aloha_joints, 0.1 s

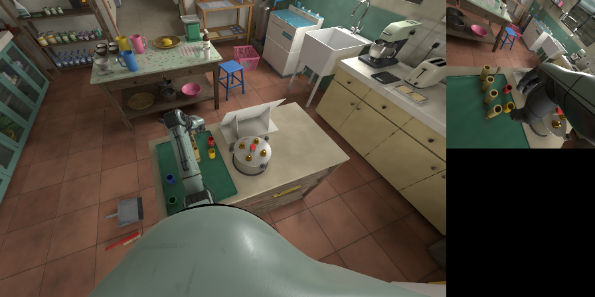R joints -10 27 92 -25 -91 38, 719 43 1047, 0 0 -100, 82 -57 0, 51, tips 19 21 149, 31 92 150, 8 91 150, -13 49 79. Torso joints 773. Base. Head -9 54. Camera 102 -11 1743, 58 -10 -81, -16 -99 0
[-0.182, 0.472, 1.608, -0.444, -1.588, 0.672, 0.45, 0.019, 0.021, 0.149, 0.031, 0.092, 0.150, 0.008, 0.091, 0.150, -0.013, 0.049, 0.079, 0.773, 0.000, 0.000, 0.000, -0.164, 0.942]

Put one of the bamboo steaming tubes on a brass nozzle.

[-0.204, 0.479, 1.577, -0.451, -1.578, 0.699, 0.44, 0.019, 0.021, 0.149, 0.031, 0.092, 0.150, 0.008, 0.091, 0.150, -0.013, 0.048, 0.079, 0.773, 0.000, 0.000, 0.000, -0.162, 0.942]
